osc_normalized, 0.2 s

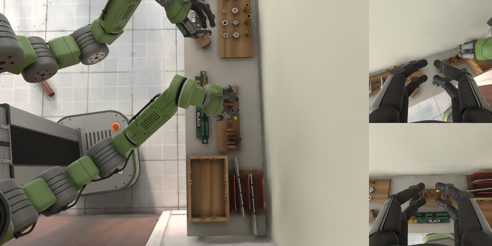R 672 23 210, 62 -8 -78, -12 -99 0, 20, tips 18 -18 147, 18 18 147, -18 18 147, -18 -18 146. L 616 246 321, 65 -39 -65, -50 -87 3, 11, tips 18 13 146, 18 -14 147, -18 -14 146, -18 14 146. Camera 495 -158 1261, 2 14 -99, 99 -14 0

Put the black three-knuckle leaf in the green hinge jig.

[0.044, 0.221, -0.157, 0.008, 0.002, -0.057, 0.68, 0.000, 0.000, 0.000, 0.000, 0.000, 0.000, 0.000, 0.000, 0.000, 0.000, 0.000, 0.000, 0.004, 0.099, 0.000, 0.010, 0.013, 0.220, 0.82, 0.000, 0.000, 0.000, 0.000, 0.000, 0.000, 0.000, 0.000, 0.000, 0.000, 0.000, 0.000]
